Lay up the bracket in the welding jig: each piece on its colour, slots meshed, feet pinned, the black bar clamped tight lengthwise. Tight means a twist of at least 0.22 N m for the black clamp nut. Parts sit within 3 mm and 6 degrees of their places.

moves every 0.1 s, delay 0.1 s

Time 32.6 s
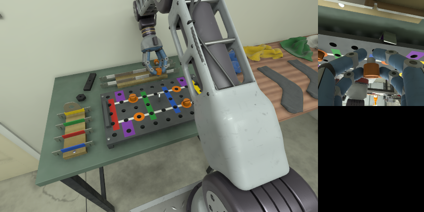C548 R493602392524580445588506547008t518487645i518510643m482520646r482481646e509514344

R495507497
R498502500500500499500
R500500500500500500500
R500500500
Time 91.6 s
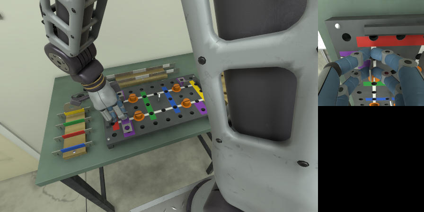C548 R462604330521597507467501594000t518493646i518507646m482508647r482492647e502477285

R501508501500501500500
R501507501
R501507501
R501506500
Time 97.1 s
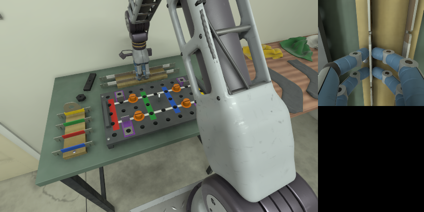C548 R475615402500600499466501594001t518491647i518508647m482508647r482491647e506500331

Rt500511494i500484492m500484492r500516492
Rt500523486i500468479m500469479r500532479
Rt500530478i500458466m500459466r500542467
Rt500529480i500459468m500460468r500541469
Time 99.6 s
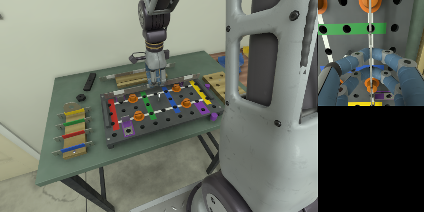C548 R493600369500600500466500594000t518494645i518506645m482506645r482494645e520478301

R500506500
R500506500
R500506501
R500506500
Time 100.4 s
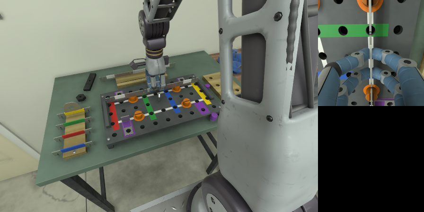C548 R493606369500600500465500594000t518494645i518506645m482506645r482494645e518479305

R500504500
hold
hold
Rt500521487i500467478m500468478r500532480
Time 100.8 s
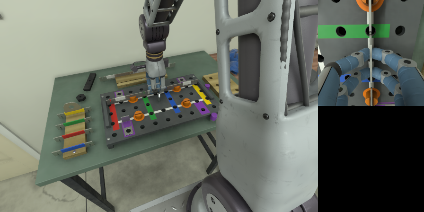C548 R493609369500600500465500594000t518494645i518506645m482506645r482494645e518480306

R500499500t500508496i500487494m500488494r500512494
Rt500499500i500500501m500500501r500501500
Ri500501500m500501500r500500499
Rr500500499
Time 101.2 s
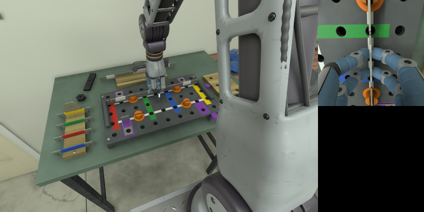C548 R493608369500600500465500594000t518492646i518508647m482507646r482492646e518480306

Rt500500499i500500499m500500499r500500499
Rt500498499i500502499m500502499r500498499
Rt500493500i500507500m500507500r500494501
Rt500493501i500508500m500508500r500493501
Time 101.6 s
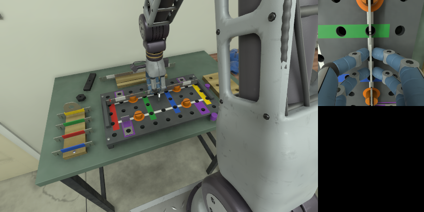C548 R493608369500600500465500594003t518490645i518509646m482509646r482490645e518480306

Ri500506501m500506501r500495501
R500498500r500497501
R500489500t500496500i500505500m500505500r500495500
R500480501500502500500t500492500i500508500m500508500r500492500
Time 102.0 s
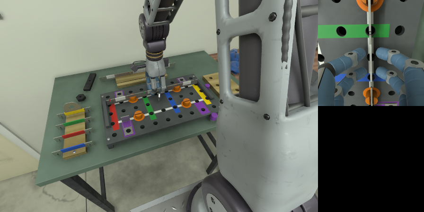C548 R493608369500600500465501594016t518484646i518516647m482516646r482484646e518480306

R502477507500511501500t500490500i500510500m500510500r500490500
R504480515501521501500t500491500i500509500m500509500r500491500
R506487521501529501500
R507495523501534501500m500503500
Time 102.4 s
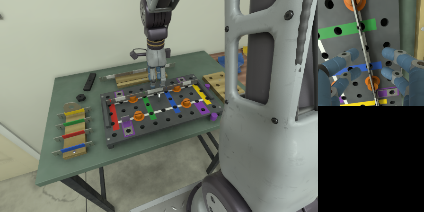C548 R494599373499600501486499599038t518473646i518527646m482526646r482474646e520478302

R508501524501535501500
R508501524501535501500
R507501524501535501500
R507501524501536501500
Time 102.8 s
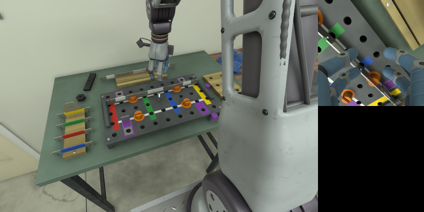C548 R497598383499600502537498593041t518471646i518528646m482528646r482472646e521481308

R507501524501536502500
R507501524501535502500
R507503523501534502500
R506506521501532502500
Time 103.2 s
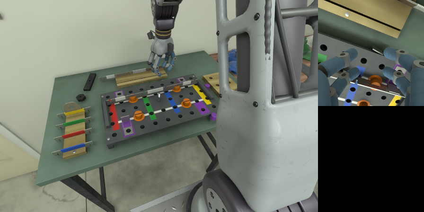C548 R500599394498600504579499562041t518471646i518528646m482528646r482472646e521484314

R504511516501524502500
R503515511501516501500
R502510506501508500500
hold
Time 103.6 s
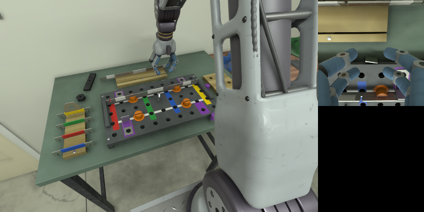C548 R501604400498600506594500534041t518471646i518528646m482528646r482472646e522488320

hold
hold
R499510500
R499520500
R499523501
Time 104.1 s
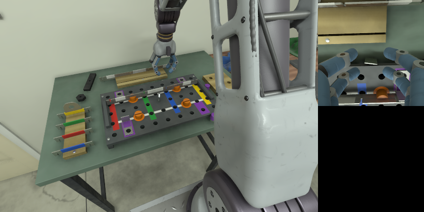C548 R501605400498600506594500533041t518471646i518528646m482528646r482472646e521489321

R500519500
R500516500
R500513500
R500508500
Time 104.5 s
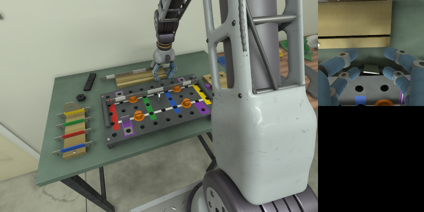C548 R501614400498600506594500533041t518471646i518528646m482528646r482472646e520492325

hold
hold
hold
R504500501
R507500503
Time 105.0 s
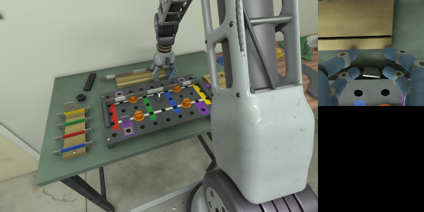C548 R501616400498600506594500533041t518471646i518528646m482528646r482472646e520492326

R509500505
R509500506501499500500
R510500507
R510500507501500501500
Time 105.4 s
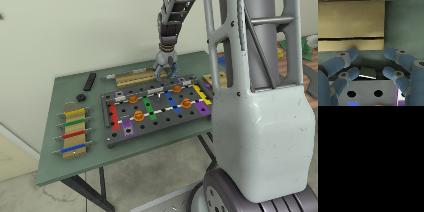C548 R505616402498600507594500534041t518471646i518528646m482528646r482472646e522493327

R510500508501500501500
R510499508502500500500
R510500508
R509500507501500500500
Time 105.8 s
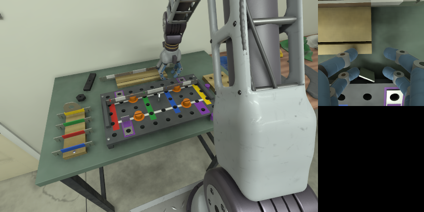C548 R509616405497600509594500534041t518471646i518528646m482528646r482472646e524493328

R506500504
hold
R500500500
hold
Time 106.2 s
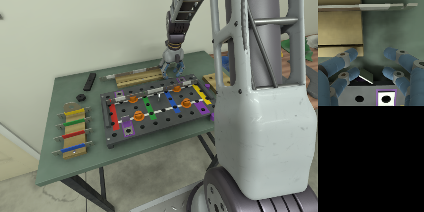C548 R511615407497600509594500534041t518471646i518528646m482528646r482472646e525494329

hold
R498500498
R496501496499501500500
R498501493498501500500
R501501492498500499500
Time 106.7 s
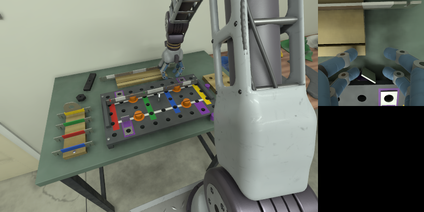C548 R510616406497600509594500533041t518471646i518528646m482528646r482472646e525494328

R505500494498500499500
R506500499
R510500503
R513500505
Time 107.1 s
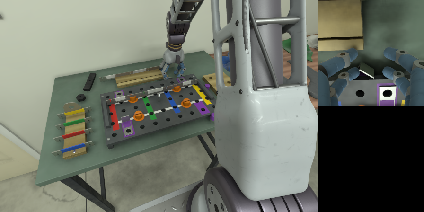C548 R513616404498600506594500533041t518472646i518528646m482528646r482472646e525493328

R515500506
R514501506499500500500
R514502506498500499500
R515502507498500499500
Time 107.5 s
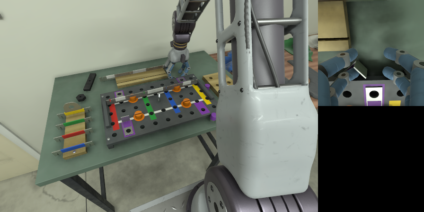C548 R519616407498600505594500533041t518472646i518528646m482528646r482472646e528494330

R515501508498500499500
R515502508497500499500
R514503508497500499500
R513502507498500499500
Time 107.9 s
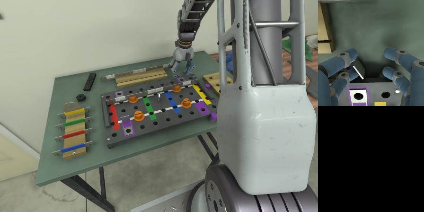C548 R525617410499600501594500533041t518472646i518528646m482528646r482472646e531497333

R508501504
hold
hold
R494501499499496500500t500501500i500499500m500499500r500501500
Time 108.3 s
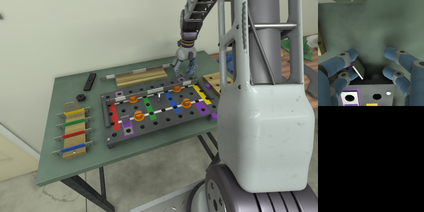C548 R528617412500600500594500533041t518472646i518528646m482528646r482472646e532499335

R489502499499492500500t500504500i500495500m500495500r500505500
R487502499500488500500t500508500i500492500m500492500r500508500
R488501499500485500500t500510500i500490500m500490500r500510500
R490501499500484500500t500507498i500489497m500489497r500511497
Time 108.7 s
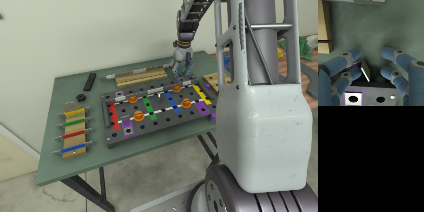C548 R524618411500600500589500546030t518477646i518523646m482523646r482477646e530500335

R493501499500485500500t500499500i500500501m500500501r500500501
R496500499500489500500t500500501i500500501m500500501r500500501
R497500500500493500500t500505499i500493498m500493498r500507498
R499500500500496500500t500518493i500474488m500474488r500526488
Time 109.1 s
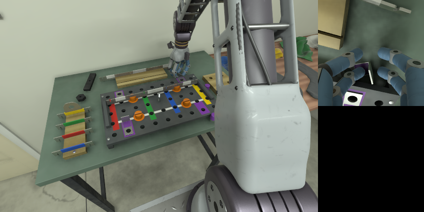C548 R521618411500600499579500562022t518481646i518519646m482518647r482481647e529500335

Rt500500501i500500501m500500501r500500501
Rt500495503i500508504m500509504r500492504
Rm500512504r500489504
Rt500500501i500502502m500502502r500498502
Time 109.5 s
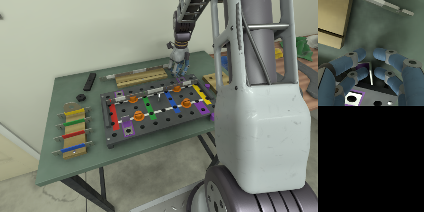C548 R521618411500600499577500564013t518484646i518514646m482514646r482486646e529500335

Rt500505500i500496500m500496500r500504500
Ri500495500
Rt500505500i500495500m500494500r500506500
Rt500505500i500495500m500495500r500505500
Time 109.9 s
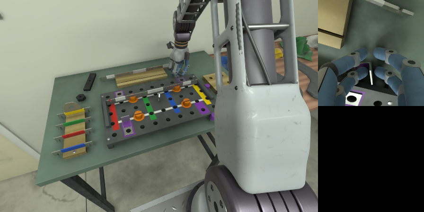C548 R521618411500600499577500563007t518488647i518512647m482513647r482487647e529500335

Rt500505500i500495500m500495500r500505500
Rt500505500i500495500m500494500r500506500
Rt500501500i500497499m500497499r500504499
R499500501t500504497i500493496m500492496r500508496
R499499505t500507496i500489494m500488494r500512494
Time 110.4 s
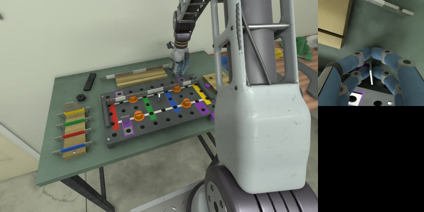C548 R521618411500600499577500563000t518493647i518507647m482508648r482492648e529500335

R498498509t500504498i500494497m500492496r500507496
R497499513t500502499i500497499m500496498r500504498
R497500513
R498500508t500502499i500497499r500505498
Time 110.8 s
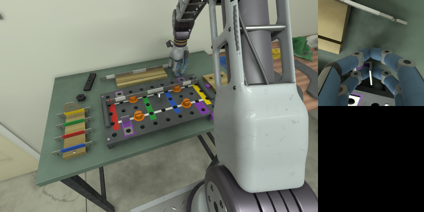C548 R520618414500600499577500563000t518493646i518506646m482507646r482492647e528502337

Rt500502499
R500500501
hold
hold
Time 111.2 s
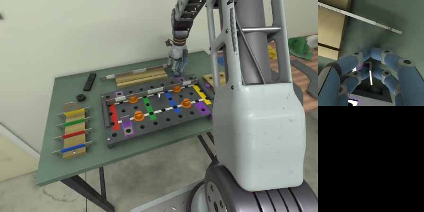C548 R519618416500600499577500563000t518493646i518506646m482508646r482492647e528503338

R500492500
R500482500
R500473500
R500468497500499500500
